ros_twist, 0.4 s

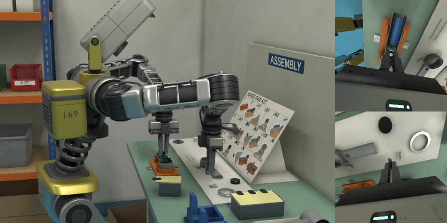R 394 -176 72, 0 1 -100, -26 -97 0, 7. L 320 48 76, 0 0 -100, 96 -26 0, 9. Base. Camera -391 -1391 604, 44 87 -23, 89 -45 1

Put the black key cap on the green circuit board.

right_twist: {linear: {x: 0.000, y: 0.000, z: 0.000}, angular: {x: 0.00, y: 0.00, z: 0.00}}
right_gripper: {position: 0.000}
left_twist: {linear: {x: -0.001, y: 0.000, z: -0.026}, angular: {x: 0.00, y: 0.00, z: -0.02}}
left_gripper: {position: 0.000}
cmd_vel: {linear: {x: 0.000, y: 0.000}, angular: {z: 0.000}}
